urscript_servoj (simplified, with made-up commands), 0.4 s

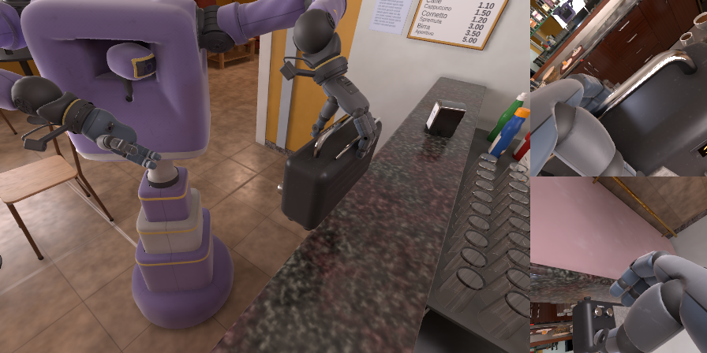R joints 91 18 -99 95 -87 18 41, 497 118 187, 60 80 1, -50 39 -77, 40, tips 17 13 106, 26 68 107, 7 68 107. L joints -42 116 41 99 68 -69 76, 516 492 220, 5 3 -100, -75 -66 -6, 83, tips 18 15 103, 26 -86 107, 7 -86 107. Torso joints 540. Camera 935 276 472, -78 14 -61, 13 99 6
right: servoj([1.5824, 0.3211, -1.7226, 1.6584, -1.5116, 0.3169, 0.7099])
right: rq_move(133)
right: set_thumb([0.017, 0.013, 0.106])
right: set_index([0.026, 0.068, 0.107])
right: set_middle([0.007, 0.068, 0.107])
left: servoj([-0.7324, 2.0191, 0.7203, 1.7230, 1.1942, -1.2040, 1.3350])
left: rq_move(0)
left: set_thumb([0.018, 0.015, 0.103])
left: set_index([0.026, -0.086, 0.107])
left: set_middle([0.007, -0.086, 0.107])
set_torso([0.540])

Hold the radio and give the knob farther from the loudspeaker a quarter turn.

right: servoj([1.5815, 0.3248, -1.7226, 1.6621, -1.5118, 0.3162, 0.7088])
right: rq_move(134)
right: set_index([0.026, 0.069, 0.107])
left: servoj([-0.7455, 1.8825, 0.6696, 1.5195, 1.2376, -0.9883, 0.9587])
left: rq_move(37)
left: set_thumb([0.014, 0.003, 0.105])
left: set_index([0.026, -0.058, 0.105])
left: set_middle([0.007, -0.067, 0.107])
